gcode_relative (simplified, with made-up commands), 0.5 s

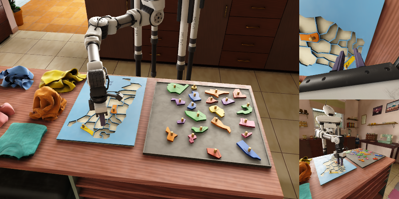R 882 52 849, 1 0 -100, 78 62 0, 28. Base. Camera 1524 565 1631, -70 -32 -64, -41 91 1

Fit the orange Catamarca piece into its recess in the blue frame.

G91 G1 X-40.0 Y127.3 Z0.0 A-0.2 B0.3 C3.0 S27.7
